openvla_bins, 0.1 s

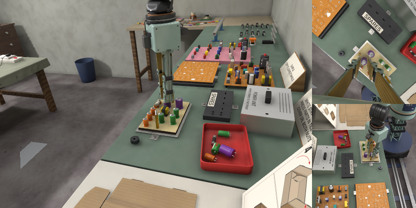R 36 -37 791, 9 88 47, 26 44 -86, 29. Camera 417, -9 -87 -48

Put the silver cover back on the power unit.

128 118 122 128 127 128 43
